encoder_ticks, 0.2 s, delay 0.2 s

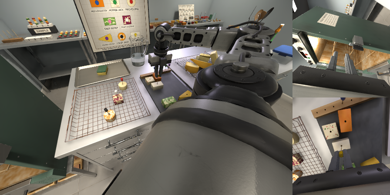R joints 81 98 -83 108 -89 88 45, 315 -489 111, 0 1 -100, -57 -82 0, 13. L joints 7 63 -57 142 125 69 4, 398 215 140, 100 0 0, 0 0 -100, 22. Torso joints 468. Base. Head -54 48. Camera 87 -64 440, 40 -54 -74, -80 -59 0
2970,3163,1109,3274,1037,3053,2558,13,2126,2767,1403,3663,3466,2837,2093,22,468,0,0,2048,1439,2591

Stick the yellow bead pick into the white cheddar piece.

2951,3158,1091,3267,1028,3017,2557,9,2126,2767,1403,3663,3466,2837,2093,22,468,0,0,2048,1439,2591
